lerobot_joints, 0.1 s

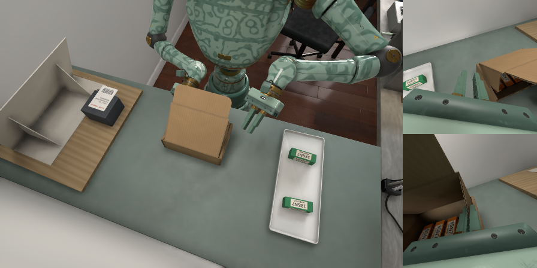R joints 18 22 -60 113 -32 -82 104, 472 -94 102, 99 -5 -15, -7 -100 -7, 3. L joints 62 61 -76 135 37 -73 72, 484 184 185, 80 -24 -56, -44 -86 -26, 16. Torso joints 373. Base. Camera 832 174 820, -39 -18 -90, -35 94 -4
{"right_j1.pos": 17.6, "right_j2.pos": 22.4, "right_j3.pos": -60.2, "right_j4.pos": 113.4, "right_j5.pos": -31.8, "right_j6.pos": -82.0, "right_j7.pos": 104.3, "right_grip.pos": 2, "left_j1.pos": 62.2, "left_j2.pos": 60.8, "left_j3.pos": -76.5, "left_j4.pos": 135.2, "left_j5.pos": 37.2, "left_j6.pos": -73.3, "left_j7.pos": 71.5, "left_grip.pos": 14, "t1.pos": 372.9, "forward.pos": 0.0, "left.pos": 0.0, "turn_left.pos": 0.0}

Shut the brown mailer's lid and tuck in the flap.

{"right_j1.pos": 17.5, "right_j2.pos": 22.2, "right_j3.pos": -60.1, "right_j4.pos": 113.2, "right_j5.pos": -31.5, "right_j6.pos": -82.3, "right_j7.pos": 104.1, "right_grip.pos": 4, "left_j1.pos": 75.3, "left_j2.pos": 58.9, "left_j3.pos": -77.9, "left_j4.pos": 128.6, "left_j5.pos": 64.3, "left_j6.pos": -73.5, "left_j7.pos": 49.9, "left_grip.pos": 51, "t1.pos": 372.8, "forward.pos": -0.2, "left.pos": 0.3, "turn_left.pos": 0.0}
